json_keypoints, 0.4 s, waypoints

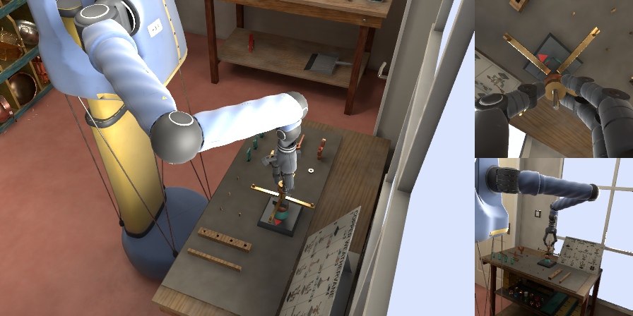R 680 -254 213, -2 2 -100, -53 85 2, 19, tips 0 -22 176, 15 19 178, -15 20 178. Base. Camera 887 -1278 1413, -24 65 -72, 95 32 -3
{"arm": {"points": [682.1, -255.5, 332.8, 690.7, -270.3, 212.4, 669.7, -236.8, 213.2], "thumb": [0.0, -22.3, 176.1], "index": [15.2, 19.4, 177.6], "middle": [-15.2, 19.8, 178.0]}, "base": [0.0, 0.0, 0.000]}

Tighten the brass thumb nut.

{"arm": {"points": [680.4, -256.2, 333.2, 677.7, -265.9, 213.0, 680.6, -241.6, 213.4], "thumb": [0.0, 0.9, 166.2], "index": [15.2, 2.3, 170.7], "middle": [-15.2, -0.1, 170.1]}}
